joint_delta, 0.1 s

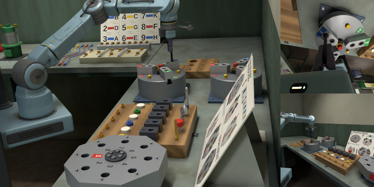R joints -20 60 -76 70 22 108 112, 654 -126 185, 0 1 -100, -23 -97 -1, 7. Torso joints 458. Base. Camera -163 -1643 622, 37 86 -35, 90 -42 -9

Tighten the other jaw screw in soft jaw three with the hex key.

R499503498502503499506493 B500500500
